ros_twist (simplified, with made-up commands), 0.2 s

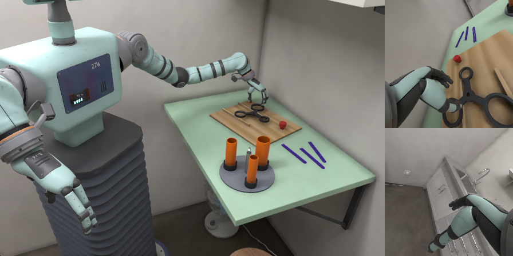R 444 -341 359, 0 0 -100, 100 0 0, 81, tips 13 -10 103, 18 89 104, 3 90 105. L 363 682 83, 1 0 -100, -99 -14 -1, 42, tips 13 -12 105, 21 -67 106, 6 -67 106. Base. Camera 790 -504 721, -47 70 -54, 84 55 -1

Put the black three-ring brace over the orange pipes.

right_twist: {linear: {x: 0.000, y: 0.000, z: 0.000}, angular: {x: 0.00, y: 0.00, z: 0.00}}
right_gripper: {position: 0.081}
right_thumb: {thumb_x: 0.000, thumb_y: 0.000, thumb_z: 0.000}
right_index: {index_x: 0.000, index_y: 0.000, index_z: 0.000}
right_middle: {middle_x: 0.000, middle_y: 0.000, middle_z: 0.000}
left_twist: {linear: {x: -0.022, y: 0.050, z: -0.066}, angular: {x: 0.00, y: 0.00, z: 0.00}}
left_gripper: {position: 0.042}
left_thumb: {thumb_x: 0.000, thumb_y: 0.000, thumb_z: 0.000}
left_index: {index_x: 0.000, index_y: 0.000, index_z: 0.000}
left_middle: {middle_x: 0.000, middle_y: 0.000, middle_z: 0.000}
cmd_vel: {linear: {x: 0.000, y: 0.000}, angular: {z: 0.00}}
